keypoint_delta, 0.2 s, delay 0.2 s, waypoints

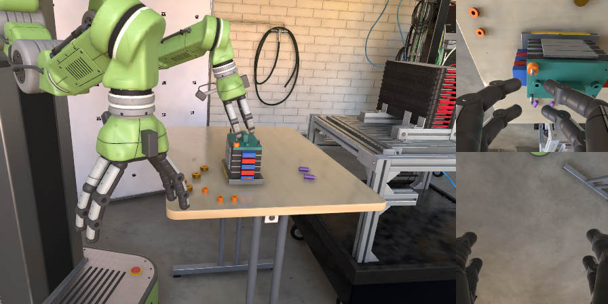R -123 259 450, 0 100 0, 74 0 68, 126, tips 18 -74 147, 18 74 147, -18 74 147, -18 -74 147. L 53 243 883, 35 94 5, -13 0 99, 26, tips 18 21 146, 18 -21 147, -18 -20 146, -18 20 146. Base. Camera 1099, 2 33 94, 100 -5 0

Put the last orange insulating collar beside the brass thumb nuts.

R501500500500500499498501502 L500530499499499505500499496t500500500i500500500m500500500r500500500 B500500500
